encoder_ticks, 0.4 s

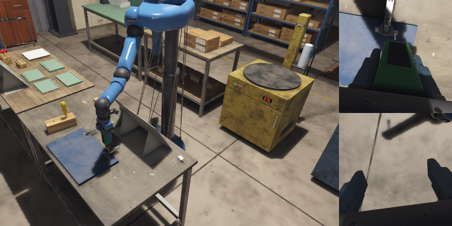R joints 74 4 100 0 -104 -74, 185 -580 39, 0 0 -100, 0 100 0, 94. L joints 98 57 39 0 -96 -37, -14 852 182, 0 0 -100, -88 47 0, 46. Torso joints 768. Base. Camera -661 1799 1166, 23 -78 -59, -95 -31 4
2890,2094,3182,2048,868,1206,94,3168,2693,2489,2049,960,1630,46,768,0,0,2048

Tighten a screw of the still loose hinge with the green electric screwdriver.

2890,2095,3180,2048,869,1206,94,3168,2694,2493,2049,958,1630,36,768,0,0,2048
